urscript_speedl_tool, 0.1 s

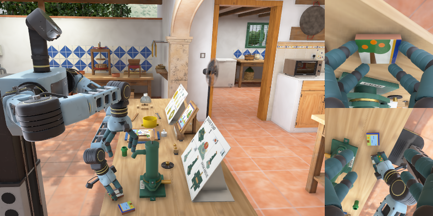R -149 404 815, 0 100 0, -90 0 -44, 67, tips 19 -42 131, 19 42 131, -19 41 131, -19 -42 131. L -207 683 953, 31 92 22, -58 0 82, 53, tips 19 34 131, 19 -36 131, -19 -22 130, -19 22 130. Base. Camera 706, 0 29 96, 100 -1 0

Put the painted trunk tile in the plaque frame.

speedl(in_tool([0.000, 0.000, 0.000, 0.00, 0.00, 0.00]), a=5) # right
rq_move(101) # right
set_thumb([0.000, 0.000, 0.000]) # right
set_index([0.000, 0.000, 0.000]) # right
set_middle([0.000, 0.000, 0.000]) # right
set_ring([0.000, 0.000, 0.000]) # right
speedl(in_tool([0.000, 0.000, 0.000, -0.01, 0.02, -0.02]), a=5) # left
rq_move(168) # left
set_thumb([0.000, 0.013, 0.003]) # left
set_index([0.000, -0.016, 0.001]) # left
set_middle([0.000, -0.010, -0.001]) # left
set_ring([0.000, 0.011, 0.002]) # left
set_base([0.000, 0.000, 0.00])
